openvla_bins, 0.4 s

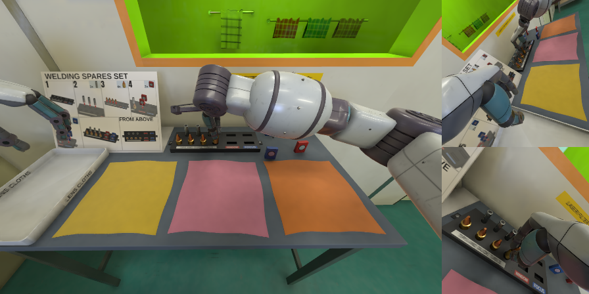R -25 -56 576, 10 69 72, -6 -72 70, 5, tips 21 44 153, 30 68 154, 5 70 154. L -446 -22 365, 0 77 64, -75 42 -51, 50, tips 21 -23 153, 30 -93 155, 5 -93 154. Base. Head 0 40. Camera 400, 0 -76 -64

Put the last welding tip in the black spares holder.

127 130 129 128 129 127 0 128 128 128 128 128 128 128 128 128 128 128 128 128 128 128 107 128 128 128 128 128 128 128 128 128 128 128 128 128 128
